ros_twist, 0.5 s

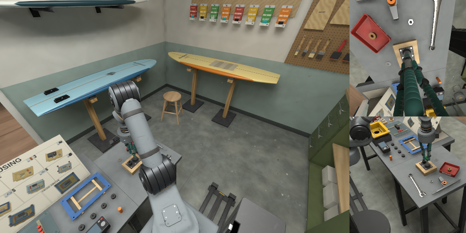R 528 -201 115, 0 0 -100, -87 -50 0, 22. Base. Camera -9 100 853, 46 -63 -63, -81 -59 0

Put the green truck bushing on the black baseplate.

twist: {linear: {x: -0.001, y: 0.000, z: -0.013}, angular: {x: 0.00, y: 0.00, z: 0.00}}
gripper: {position: 0.012}
cmd_vel: {linear: {x: 0.000, y: 0.000}, angular: {z: 0.000}}
